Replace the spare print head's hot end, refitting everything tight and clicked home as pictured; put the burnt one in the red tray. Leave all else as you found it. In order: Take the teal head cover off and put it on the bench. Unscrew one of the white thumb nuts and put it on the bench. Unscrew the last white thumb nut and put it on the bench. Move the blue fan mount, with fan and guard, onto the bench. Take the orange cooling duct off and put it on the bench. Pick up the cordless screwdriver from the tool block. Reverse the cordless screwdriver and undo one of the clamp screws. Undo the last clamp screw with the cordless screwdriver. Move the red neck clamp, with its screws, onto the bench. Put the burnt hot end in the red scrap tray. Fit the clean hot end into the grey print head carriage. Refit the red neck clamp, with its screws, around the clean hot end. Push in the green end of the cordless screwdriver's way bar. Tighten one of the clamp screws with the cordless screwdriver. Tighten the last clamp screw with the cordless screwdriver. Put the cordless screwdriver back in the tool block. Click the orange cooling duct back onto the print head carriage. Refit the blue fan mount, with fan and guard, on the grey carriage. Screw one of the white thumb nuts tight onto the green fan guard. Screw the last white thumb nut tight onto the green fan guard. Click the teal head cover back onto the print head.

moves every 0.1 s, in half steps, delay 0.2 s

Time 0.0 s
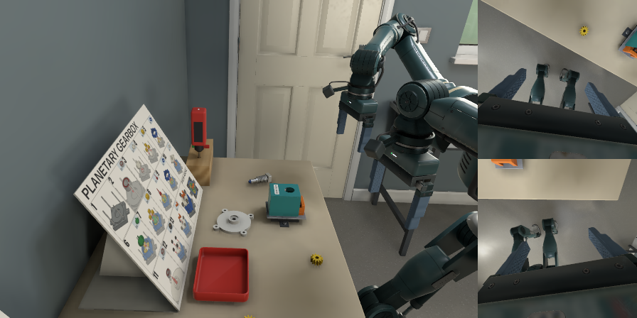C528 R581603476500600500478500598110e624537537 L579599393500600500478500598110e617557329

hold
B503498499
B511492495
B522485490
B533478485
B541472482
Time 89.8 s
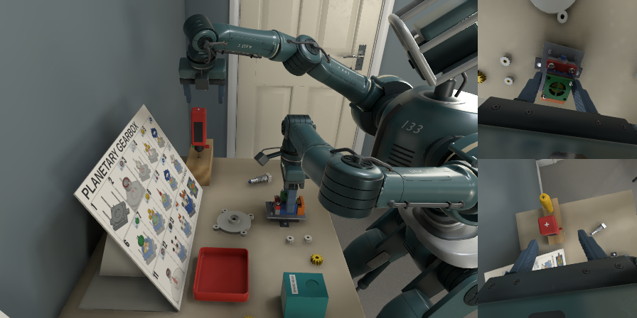C528 R480578483499586550600500502074e544548491 L539635445500600500501500600056e548574371

hold
L500498500
L500492500
L500482500
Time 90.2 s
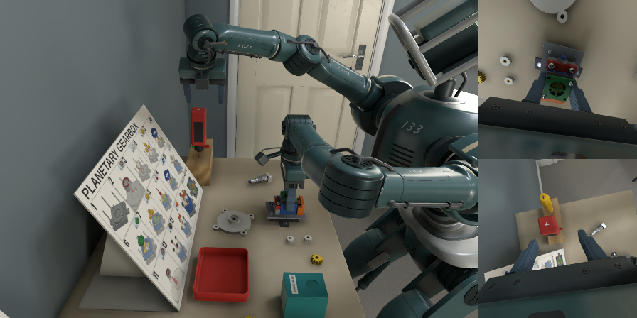C528 R480578483499586550600500502074e544548491 L539635445500600500501500600041e548574371

L500468500
L500454500
L500448500
L499450498
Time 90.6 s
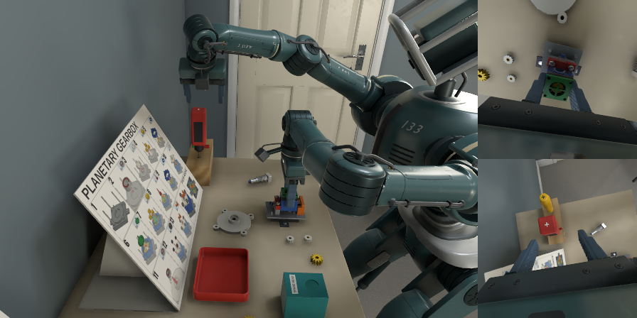C528 R480578483499586550600500502074e544548491 L539631445500600500501500600041e548572370

L495458494
L491468486
L483478467
L473486449e518494459
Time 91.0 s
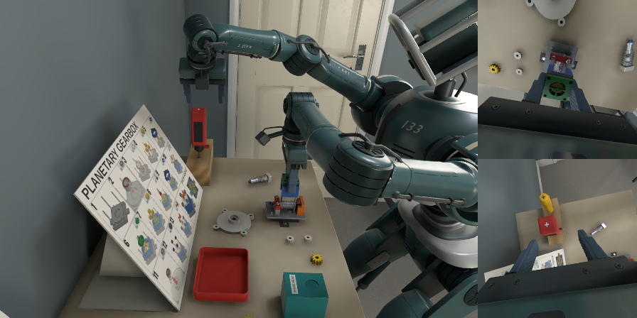C528 R480578483499586550600500502074e544548491 L538621445500600500501500600041e550567370

L463494432e522502448
L457500421e525510443
L459516427e523514449
L464534436
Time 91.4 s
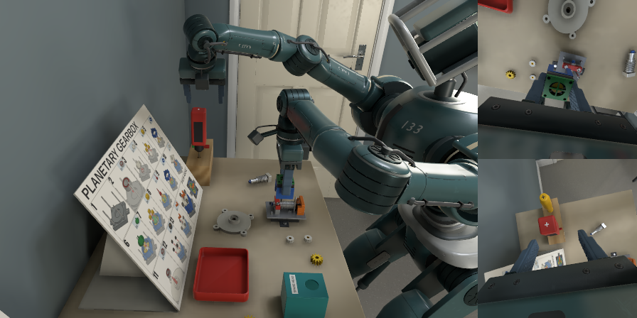C528 R480578483499586550600500502074e544548491 L532617434500600500501500600041e553567362

L473550452500500500500
L483560467
L491558484
L498548494
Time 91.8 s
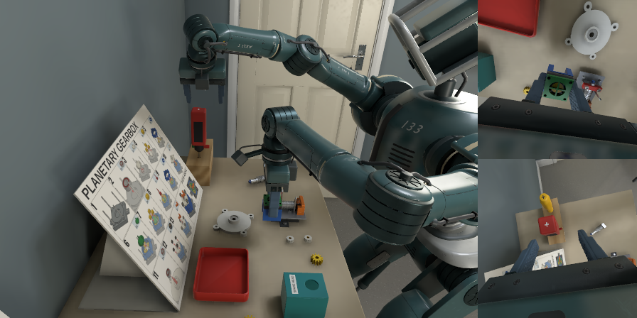C528 R480578483499586550600500502074e544548491 L525624420500600500501500600041e557572352

L500534497
L499520498
L500510500
hold
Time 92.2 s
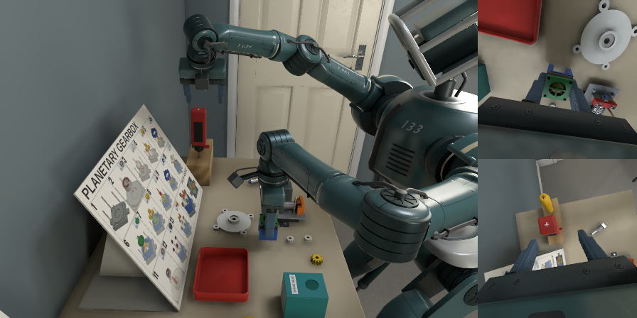C528 R480578483499586550600500502074e544548491 L523635418500600500501500600041e557577350

hold
hold
L500510500
L500520500
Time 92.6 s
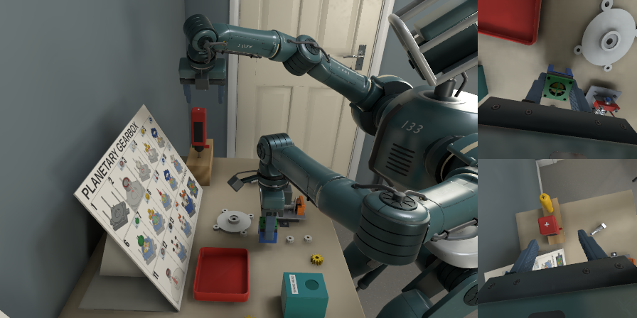C528 R480578483499586550600500502074e544548491 L523636418500600500501500600041e557578350

L500520500
L501516502
hold
L500502500
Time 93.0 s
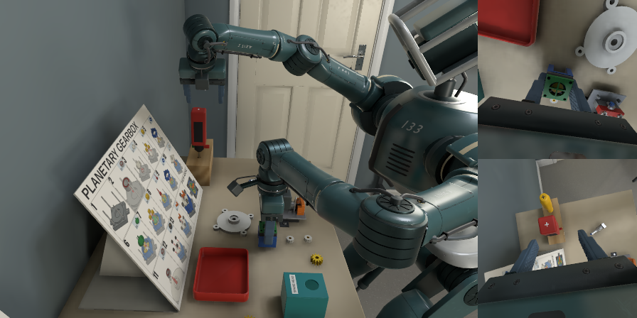C528 R480578483499586550600500502074e544548491 L523640418500600500501500600041e557579350

hold
hold
R500500500500500500496 L500500500500500500519
hold
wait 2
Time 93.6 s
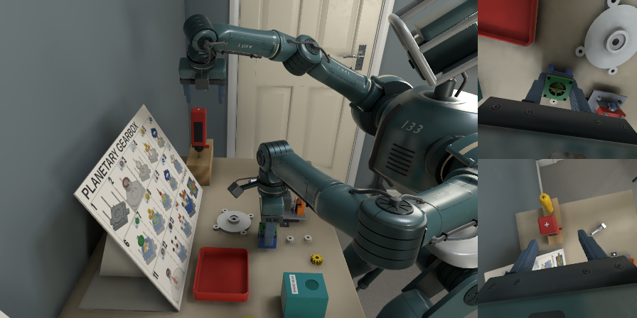C528 R480578483499586550600500502071e544548491 L523640418500600500501500600042e557580350

hold
hold
R497502503 L500494500
R493508504 L500482500
R487514503 L500464500
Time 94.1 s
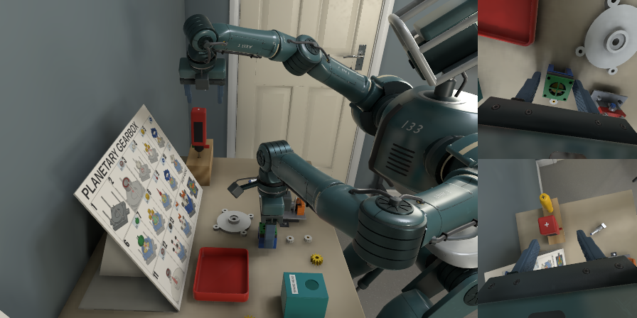C528 R480578483499586550600500502070e544548491 L523640418500600500501500600060e557580350

R484520506 L500448500
R487524506 L508438509
R493528504 L520432527
R497524500 L540442547e491462526
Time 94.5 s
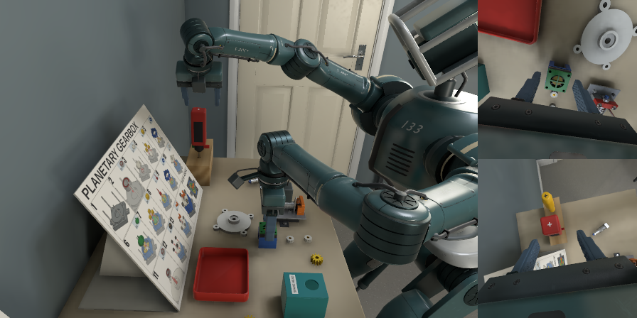C528 R478581484499586550600500502070e543551490 L523633418500600500501500600060e557577350

R500516500 L557464567e484466540
R500508500 L563484575
L564496577
L558506569
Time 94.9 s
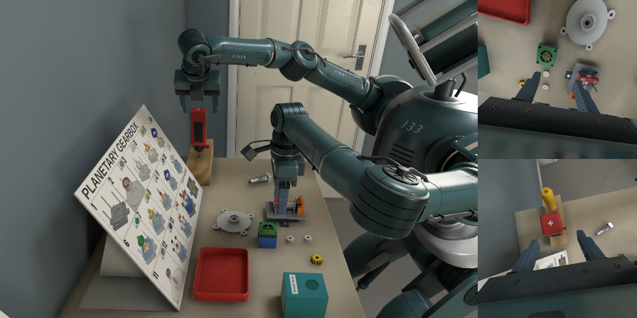C528 R477586485499586550600500502070e542552492 L532621427500600500501500600060e555569356

L548514557
L532526538
L517540520
L505548506
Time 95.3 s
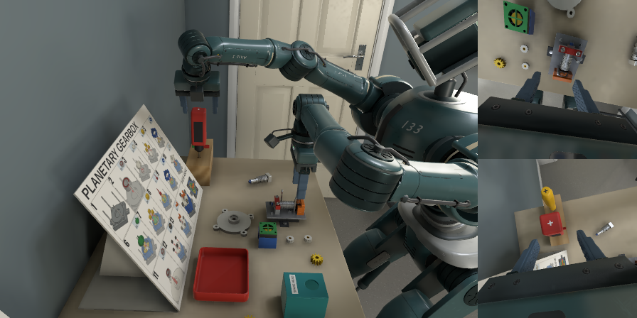C528 R477586485499586550600500502070e542552492 L545622442500600500501500600060e551567367

L501550502
L500542500
L500528500
L500516500
